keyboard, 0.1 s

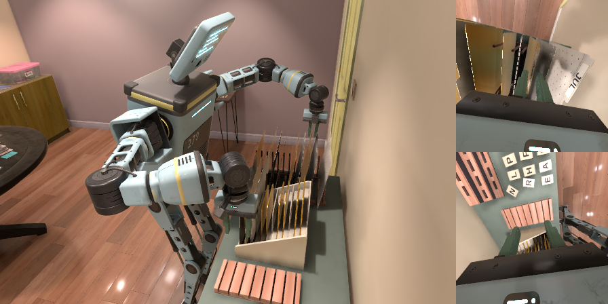R -2 611 622, 1 100 1, -96 1 27, 50. L 389 671 1330, -5 100 2, 96 5 -27, 18. Base. Camera 1686, -2 49 87, 100 5 0

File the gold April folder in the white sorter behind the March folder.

L> f2
